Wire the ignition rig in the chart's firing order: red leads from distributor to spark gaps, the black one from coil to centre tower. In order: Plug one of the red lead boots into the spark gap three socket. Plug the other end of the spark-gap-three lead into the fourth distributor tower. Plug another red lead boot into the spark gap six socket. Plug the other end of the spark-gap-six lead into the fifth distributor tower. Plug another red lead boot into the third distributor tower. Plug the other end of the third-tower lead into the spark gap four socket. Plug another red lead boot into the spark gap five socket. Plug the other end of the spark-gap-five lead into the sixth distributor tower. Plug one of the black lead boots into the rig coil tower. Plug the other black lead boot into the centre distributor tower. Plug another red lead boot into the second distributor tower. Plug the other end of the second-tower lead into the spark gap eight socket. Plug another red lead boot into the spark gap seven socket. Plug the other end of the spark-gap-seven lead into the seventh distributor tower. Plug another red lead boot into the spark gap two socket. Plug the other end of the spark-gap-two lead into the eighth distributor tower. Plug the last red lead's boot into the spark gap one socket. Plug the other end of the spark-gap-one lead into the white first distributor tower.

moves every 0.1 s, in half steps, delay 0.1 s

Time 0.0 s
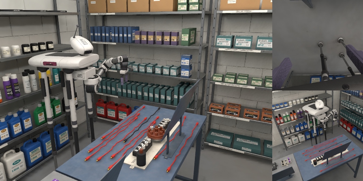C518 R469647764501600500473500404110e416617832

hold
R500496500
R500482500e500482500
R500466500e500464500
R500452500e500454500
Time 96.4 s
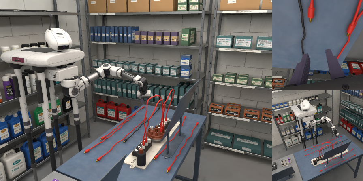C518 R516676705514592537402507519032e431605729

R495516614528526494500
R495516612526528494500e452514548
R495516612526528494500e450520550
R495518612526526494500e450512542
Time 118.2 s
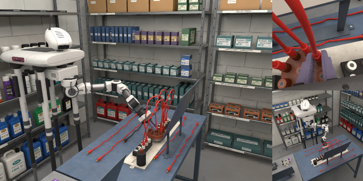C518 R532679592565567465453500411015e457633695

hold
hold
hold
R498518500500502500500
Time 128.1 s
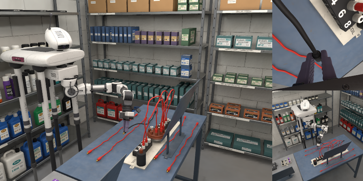C518 R480676580495592462555471421015e458634690

R502480470508522470500e506454462
R502480468508522470500
R502482468508522472500
R504480468508522472500
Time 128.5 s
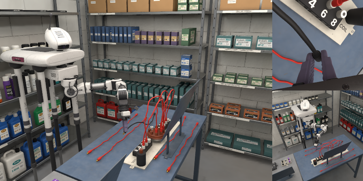C518 R481672574509594468534466412015e459626683

R504484468510522470500
R502482468510522470500
R502482468508522470500
R502484468508522470500
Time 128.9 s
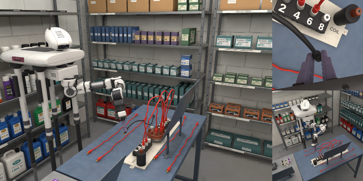C518 R481668567524593472511468406015e460619674

R502484468508522470500e494466468
R502484468508522470500
R502482468508522470500
R502484468510522472500
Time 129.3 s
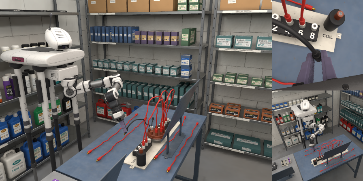C518 R482664559542587472487476404015e459612666

R502486466510522472500
R506486462508522470500
R510486460508522470500
R518490456508522470500
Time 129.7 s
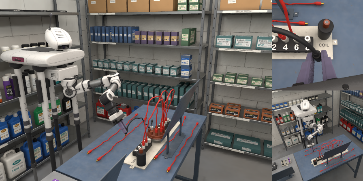C518 R483661551555578471467488406015e457608659

R528494452508522472500e492490462
R552506446506518478500e494504458
R572516442504512484500e496522454
R576526451502506492500e496530452
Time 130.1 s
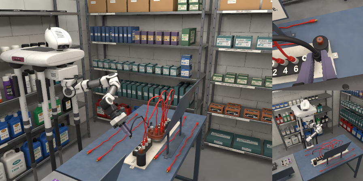C518 R494662540563570467454499411015e456610649

R568526460
R548530474
R528530484
R514520494
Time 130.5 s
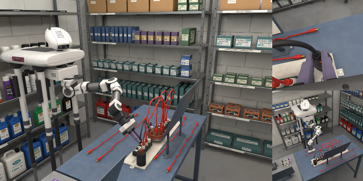C518 R505668533563570467453500412015e456616642

hold
hold
hold
hold
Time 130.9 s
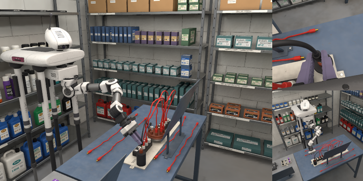C518 R506669533563570466453500412015e456617642

hold
R498508500498500494500
R494514498496500490500
R496516498498500492500
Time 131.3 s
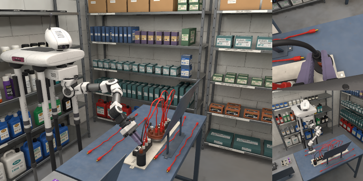C518 R505670533565568466453500412015e456617642

R498514498
R496510502
R496508502
R500504500e498494496
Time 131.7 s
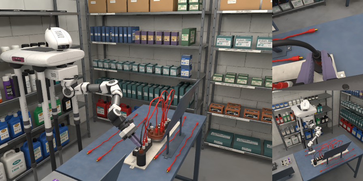C518 R504673533567566465453501412015e456619643

R504506498
R502510500
R500510502
hold
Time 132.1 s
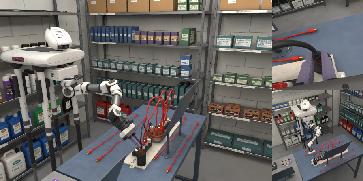C518 R505674533567566465453501412015e456618642

hold
R500518502500500498500
R498526502
R500526500502500502500
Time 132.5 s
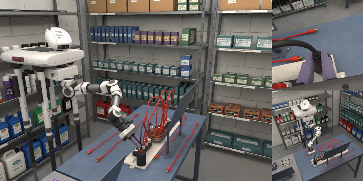C518 R504674533569563464453501412015e456619643

R502530500506500510500
R502530500508500514500
R502528500508500514500
R502526500508500514500
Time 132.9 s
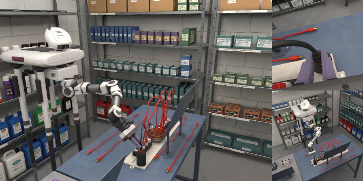C518 R505676533565568466453500412015e456620642

R502516500508500512500
R502512500
R500506500502500500500
R500500500500500496500
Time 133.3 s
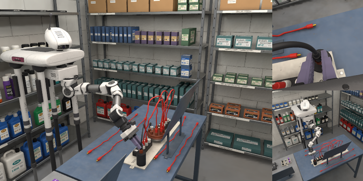C518 R505676533563571467453501412015e456620641

R500498502498500496500e500490502
R500496502
R500496500500500498500
hold
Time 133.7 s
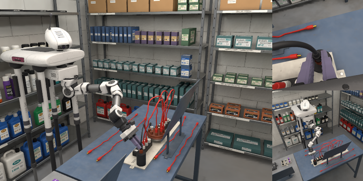C518 R505676533564569466453500412015e456619641

hold
R500500502
R500502502500500498512
hold
hold
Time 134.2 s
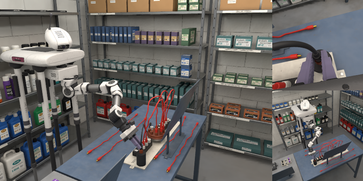C518 R505676533564569467453501412019e456619641

R500502500
R498498500
R484482508
R466464518
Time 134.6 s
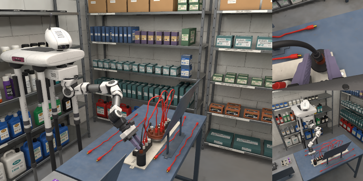C518 R504675534564569467453501412027e456618642

R444456530e502458532
R426456538502502502505
R424450533506512508500
R430444524512522512500
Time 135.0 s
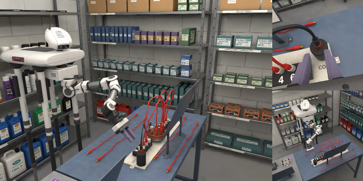C518 R491666539563570466451501413027e456611648

R446444518516530514500e494456532
R460448522518532516500
R480458546518530518500
R496468572520530518500
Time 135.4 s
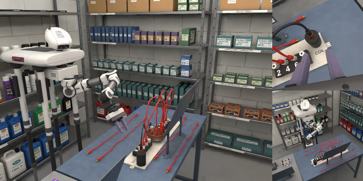C518 R480654546545581463432504427032e456602659

R509480594522528514500e501490580
R517488606520524512500e499494584
R521494612520522512500e497500584
R523496614522522514500e493504578
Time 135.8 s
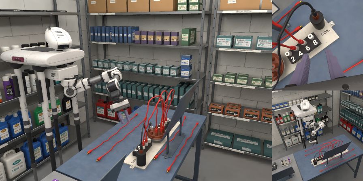C518 R483650568531590468419507442032e455601677

R527500614524520514500e492504570
R529502614524520512500e490504562
R531506612526522512500e490502550
R535512612530522512500e492504538
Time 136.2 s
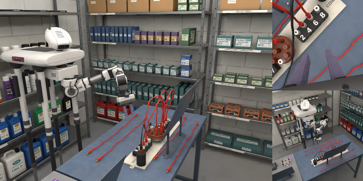C518 R488650589520596478411508454032e453602688

R539520606532520512500e494502526
R539524602534520510500e496500516
R541526596534518508500e498500506
R541528590534518508500e500500498
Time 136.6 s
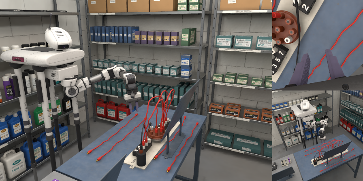C518 R497655614509600502404509472032e452602695

R543532584536518508500e504502488
R543534580536518506500e506504486
R543536576536516506500e508508482
R546536572536516506500e508508478
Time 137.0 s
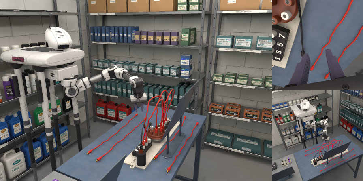C518 R504662630505597523401509486032e452603693

R546536570536516504500e508508476
R546536570536516504500e510512476
R548536570536516504500e510516476
R548538568534516504500e510518476
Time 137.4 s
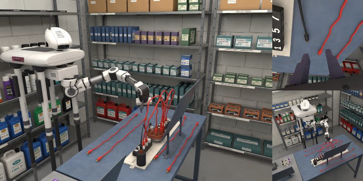C518 R515670647505586550400505501032e455606687

R546544564534516504500
R544552558534516504500
R532572534526512502500
R518588508516508500500
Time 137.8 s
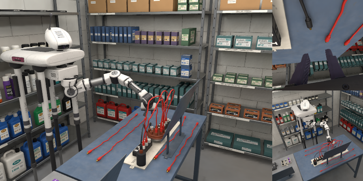C518 R524682659508573568401500512032e458614682

R506584492508504500500e512546468
R500564488
R498534490
hold
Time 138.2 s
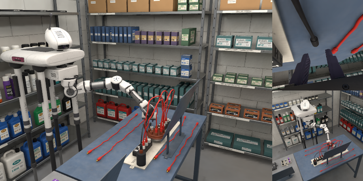C518 R524695658509570570401499514032e460621677

R500502498
hold
R500502500500500500495
R504512508500504500500
R506526518502506498500
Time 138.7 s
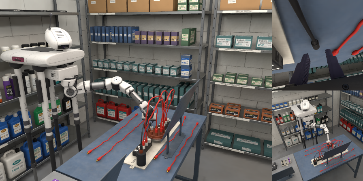C518 R524696658509570570401499514032e460622677

R506532520502506498500
R504532518502506500500
R502526512
R502522504
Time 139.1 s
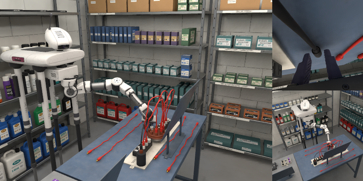C518 R525703662513569571402499519027e460625679

R502514500
R500508500498500500473
hold
hold
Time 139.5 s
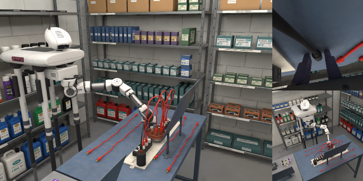C518 R526704662513569571402500518027e460626680

hold
hold
hold
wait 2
R496486500
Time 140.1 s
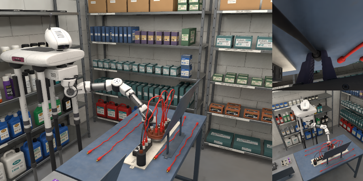C518 R526704662514569571402500519015e460626680

R494460500
R486430496494496500500e492448520
R472414490484492500500e488438534
R458408488478486502500e480434548
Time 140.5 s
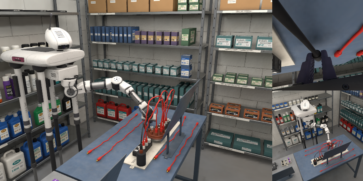C518 R525696661513571569402500518015e459621682

R448408484472484502500e476438554
R444408480470482502500e472442556
R444408480470482502500e470448554
R444408480470482502500e468452550
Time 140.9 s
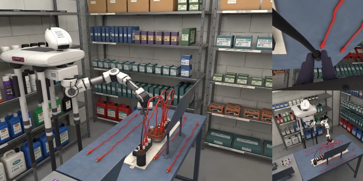C518 R514677658506583555400503507015e454607693

R444410480470482502500e466458548
R446410480470482502500e466462546
R448412478468482500500e464464546
R452420476468482498500
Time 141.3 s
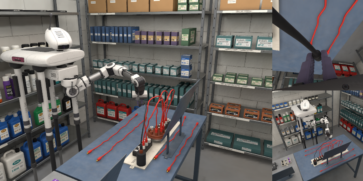C518 R502655653500594533400503493015e444596706

R458430474468480498500
R468442474468480496500
R476454474466480494500
R482468474468480494500e486524540
